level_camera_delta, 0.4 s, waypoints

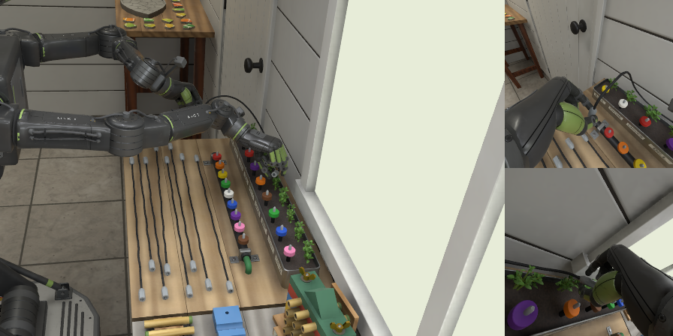R 136 821 1307, 35 90 -26, 89 -41 -21, 12, tips 15 28 124, 15 66 125, 6 44 74, -10 40 66, -21 39 60. L -86 769 1527, 62 77 -16, -21 -2 -98, 2, tips 15 -35 124, 16 -60 125, 6 -45 63, -10 -43 56, -22 -42 51. Base. Camera 936, 5 53 85, 100 -9 0

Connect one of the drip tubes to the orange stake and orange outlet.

R501501500500500500489t500508500i500493500m500500499l500500499 L500500500500500500498t500493498i501507498m500500501r500500500l500500500 B500500500
